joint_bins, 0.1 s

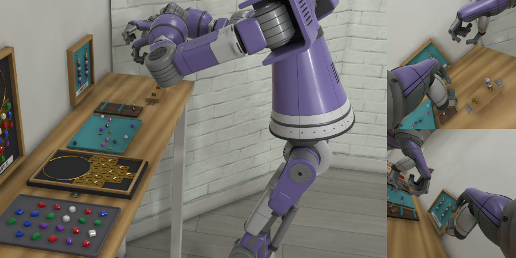R joints 62 27 -26 52 113 -67 -79, 614 -134 155, 26 62 -74, 30 68 67, 8, tips 17 31 106, 18 64 108, 6 43 74, -10 40 66. L joints 73 13 -68 100 26 -97 70, 496 -38 131, 1 0 -100, -100 -3 -1, 8, tips 17 -31 106, 18 -64 107, 6 -43 74, -10 -40 66. Torso joints 519. Base. Camera -265 1495 729, 32 -84 -44, -93 -37 4

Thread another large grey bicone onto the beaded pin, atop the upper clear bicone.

128 128 128 128 128 128 128 21 128 128 128 128 128 128 128 128 128 128 128 128 125 143 128 136 131 135 127 21 128 128 128 128 128 128 128 128 128 128 128 128 128 128 128 128
